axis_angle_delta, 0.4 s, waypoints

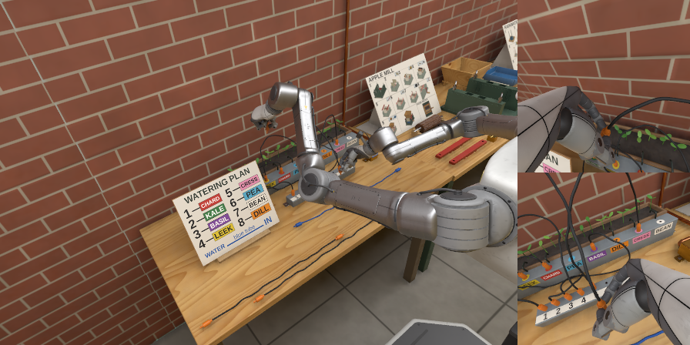R 686 -34 133, 14 72 -68, 80 -49 -34, 2, tips 17 37 122, 19 62 123, 7 49 67, -11 46 60. L 875 184 357, 22 -31 -92, -80 -60 1, 2, tips 18 -38 122, 19 -63 124, 7 -48 67, -11 -47 60. Base. Camera -105 800 1003, 70 -39 -60, -56 -82 -12

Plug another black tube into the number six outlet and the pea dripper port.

right position: 6.2 -2.8 -1.6; rotation: 0.86 -0.37 -0.35 12.3; gripper: 0.0; thumb: 0.1 1.2 -0.5; index: 0.2 -1.1 -0.6; middle: 0.0 0.0 0.0; ring: 0.0 0.0 0.0
left position: 1.0 -9.0 -10.8; rotation: -0.86 -0.22 0.46 1.4; gripper: 0.0; thumb: 0.1 -1.1 -0.4; index: 0.1 0.9 -0.4; middle: 0.0 0.0 0.0; ring: 0.0 0.0 -0.1
base: 0.0 0.0 0.0
